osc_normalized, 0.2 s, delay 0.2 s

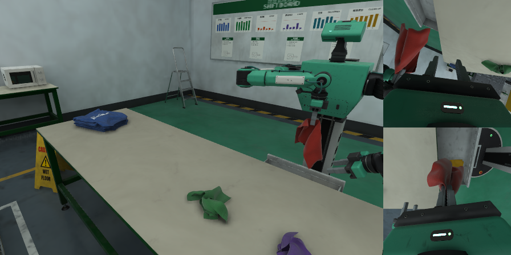R 414 31 1082, -1 0 -100, -98 -18 1, 3. L 598 185 977, -22 -81 -55, 96 -8 -27, 45. Base. Camera 1563 297 1459, -67 -64 -37, -69 72 0

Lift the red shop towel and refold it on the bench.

[0.028, -0.106, 0.043, 0.003, 0.002, 0.216, 0.90, -0.049, -0.101, 0.011, -0.142, -0.035, -0.040, 0.19, 0.000, 0.000, 0.000]
